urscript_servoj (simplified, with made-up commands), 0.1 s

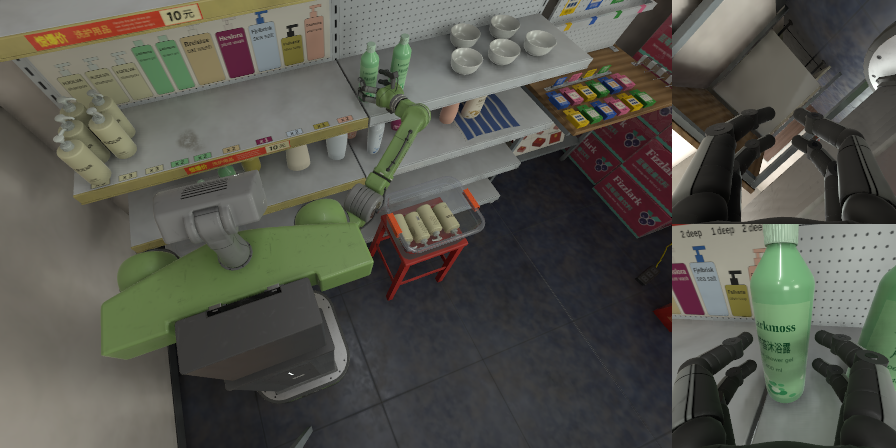R joints 56 19 89 14 96 -88 63, 597 -551 1124, 98 17 -14, 17 -98 0, 69, tips 19 -42 146, 18 43 146, -18 42 146, -18 -42 146. L joints 1 -24 24 31 115 142 -105, -67 234 452, -97 14 -19, 4 -71 -71, 20, tips 18 18 146, 18 -18 147, -18 -18 147, -18 18 147. Torso joints 515. Base. Camera -269 -109 1863, 45 -16 -88, -34 -94 0
right: servoj([0.9706, 0.3244, 1.5603, 0.2489, 1.6695, -1.5411, 1.0934])
right: rq_move(116)
right: set_thumb([0.019, -0.042, 0.146])
right: set_index([0.018, 0.043, 0.146])
right: set_middle([-0.018, 0.042, 0.146])
right: set_ring([-0.018, -0.042, 0.146])
left: servoj([0.0190, -0.4175, 0.4227, 0.5411, 2.0041, 2.4792, -1.8247])
left: rq_move(215)
left: set_thumb([0.018, 0.018, 0.146])
left: set_index([0.018, -0.018, 0.147])
left: set_middle([-0.018, -0.018, 0.147])
left: set_ring([-0.018, 0.018, 0.147])
set_torso([0.515])
set_base([0.000, 0.000, 0.0000])

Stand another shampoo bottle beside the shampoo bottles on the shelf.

right: servoj([1.0466, 0.2599, 1.6294, 0.2662, 1.7465, -1.6288, 1.1310])
right: rq_move(114)
right: set_thumb([0.019, -0.043, 0.146])
right: set_index([0.018, 0.044, 0.146])
right: set_middle([-0.018, 0.043, 0.146])
right: set_ring([-0.018, -0.043, 0.146])
left: rq_move(216)
left: set_index([0.018, -0.017, 0.146])
left: set_ring([-0.018, 0.018, 0.146])
set_base([0.000, 0.000, -0.0001])
